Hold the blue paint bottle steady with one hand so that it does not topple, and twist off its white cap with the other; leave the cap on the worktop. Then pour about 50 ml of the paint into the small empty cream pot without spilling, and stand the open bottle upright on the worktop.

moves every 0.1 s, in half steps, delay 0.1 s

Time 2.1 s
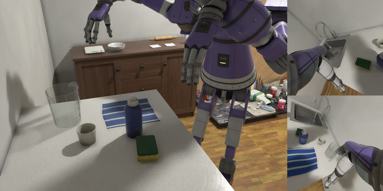C525 R455555506500600500451500413096t515488623i521606624m504606625r487607622e491518597 L533558410500600500549500587096t515512623i521394624m504394625r487393622e605555433

hold
L499500502500502500500
L498504506501508496500
L491512514503520490500
L486518522506532484500e493488502
L484520531508546478500e492482501
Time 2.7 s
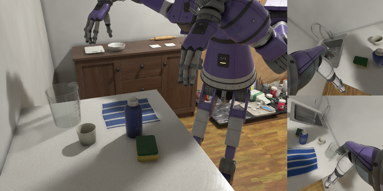C525 R455555506500600500451500413096t515488623i521606624m504606625r487607622e491518597 L532560412505600501558496581096t515512623i521394624m504394625r487393622e605555433

L483522538508558475500e487480503
L481526544511566475500e485480506
L480522549514572478500e484476507
L482522550515578482500e484476507
L483516551517582486500e484474507
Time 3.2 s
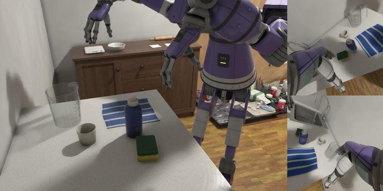C525 R455555506500600500451500413096t515488623i521606624m504606625r487607622e491518597 L527566424529596500591472532096t515512623i521394624m504394625r487393622e601549434

L483510548519582493500e482472509
L481506544520578501500e482474509
L479498540519576508500e484472510
L479496537520570514500e484474510
L477490530519560518500e488476511
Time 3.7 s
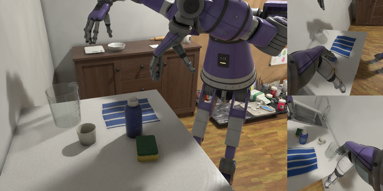C525 R455555506500600500451500413096t515488623i521606624m504606625r487607622e491518597 L522568436528596494586472457096t515512623i521394624m504394625r487393622e596541437

L475486526516552521500e488476511
L476484519513542524500e491480508
L480484514510534522500e494484508
L483486511507526519500e492488506
L486490507506518515500e496492505
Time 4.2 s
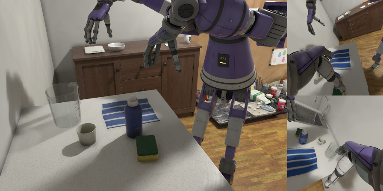C525 R455555506500600500451500413096t515488623i521606624m504606625r487607622e491518597 L515564442506600498563495423096t515512623i521394624m504394625r487393622e593535439

L492492504502508510500
L497496500500502503500
L500500500
hold
hold
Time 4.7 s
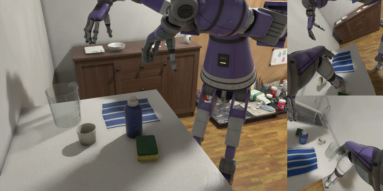C525 R455555506500600500451500413096t515488623i521606624m504606625r487607622e491518597 L513563443500600500559500419096t515512623i521394624m504394625r487393622e592534440

R505506491495504496500
R510512479489508491500
R514518468482512485500
R519524459476516482500
R520526457474516481500
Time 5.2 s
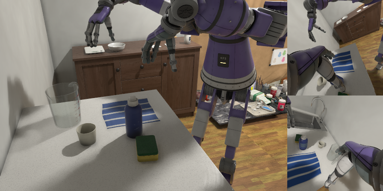C525 R457558502507599492446497416096t515488623i521606624m504606625r487607622e490520597 L513563443500600500559500419096t515512623i521394624m504394625r487393622e592534440

R522526456474516481500
R522526456474518481500
R522528456474518481500
R522528456476518479500
R522528456476518479500
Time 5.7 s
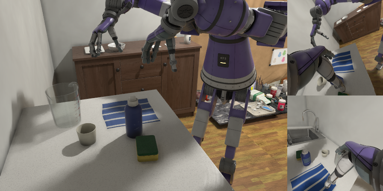C525 R465566487523591464430489430096t515488623i521606624m504606625r487607622e487524596 L513563443500600500559500419096t515512623i521394624m504394625r487393622e592534440

R522530456474516481500
R523534454473518480500
R523536454474518481500
R523538454474518481500
R524540452474518481500
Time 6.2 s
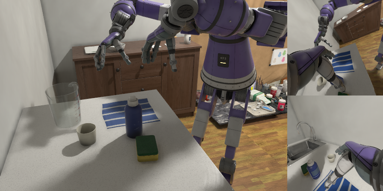C525 R472574474531574440418489444096t515488623i521606624m504606625r487607622e482533592 L513563443500600500559500419096t515512623i521394624m504394625r487393622e592534440

R524546450473518480500
R525556448476518479500
R528566445476518479500
R527576447474518481500
R528584448476516482500
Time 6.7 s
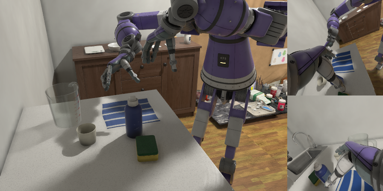C525 R478586461532554422409495459096t515488623i521606624m504606625r487607622e477553582 L513563443500600500559500419096t515512623i521394624m504394625r487393622e592534440

R522566458482514487500
R514546470486510491500
R509526484
R503508497498502499500
R500500500
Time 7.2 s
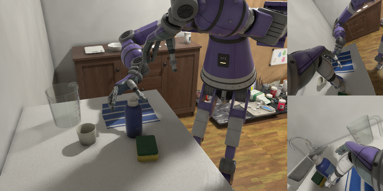C525 R484602450528538412405500469096t515488623i521606624m504606625r487607622e480576573 L513563443500600500559500419096t515512623i521394624m504394625r487393622e592534440

hold
R500502497t500502501i500498501m500497500r500497500 Lt500498501i500502501m500503500r500503500
R504510485t500505501i500495501m500495500r500495500 L500500500500502500500t500492501i500508501m500508500r500508500
R510522469t500504501m500495500r500495500 L500500503500504500500t500489501i500511501m500512500r500512500
R516530453t500506501i500494501m500495500r500495500 L499500504502508501500t500488500i500513500m500512500r500512500
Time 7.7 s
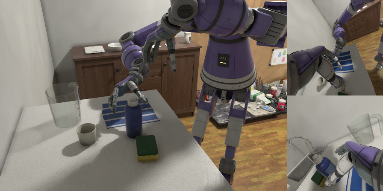C525 R484603448528538412405500469096t515491624i521602625m504603625r488603622e480578572 L513563443500600500558500418092t515507624i521400626m504399625r488399622e592534440

R521534441t500506500i500495500m500495500r500495500 L499500504502508501500t500488500i500511500m500512500r500512500
R520526436i500495500m500495500r500495500e514544436 L499500504500508500500t500487500i500512500m500512500r500512500
R519518437t500504500i500496500m500495500r500495500e513532438 L499498504498510499500t500494500i500503500m500501500r500507500
R515512448t500505500i500496500m500495500r500495500e513524448 L498498506500508500500t501481499i500510500m500505500r500506500
R511506462t500506500i500496500m500495500r500495500 L498500506500508500500t500497500i500503500m500504500
